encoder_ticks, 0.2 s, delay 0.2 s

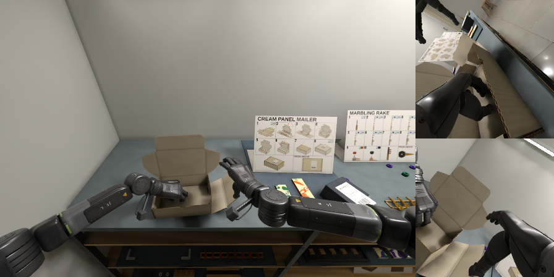R joints 62 48 -88 122 -8 -53 81, 489 -79 174, 54 19 -82, 75 34 57, 96, tips 15 -19 119, 21 112 121, 4 113 121, -12 113 118, -28 110 98. L joints 46 41 -64 86 -99 43 117, 508 140 19, 35 -2 -94, -9 99 -5, 24, tips 15 -27 124, 24 -66 125, 6 -66 125, -10 -40 66, -22 -39 60. Torso joints 382. Base. Head 0 35. Camera 77 1 652, 82 0 -57, 0 -100 0
2758,2590,1044,3435,1962,1441,2975,96,15,-19,119,21,112,121,4,113,121,-12,113,118,-28,110,98,2574,2512,1325,3023,925,2541,3378,24,15,-27,124,24,-66,125,6,-66,125,-10,-40,66,-22,-39,60,382,0,0,2048,2048,2445

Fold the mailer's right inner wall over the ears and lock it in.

2662,2695,1121,3375,1681,1738,3079,96,15,-19,120,21,112,121,4,113,122,-12,113,118,-28,111,98,2571,2505,1317,3012,914,2540,3379,32,15,-27,124,26,-81,128,6,-67,126,-10,-41,66,-21,-39,59,381,0,0,2048,2048,2445
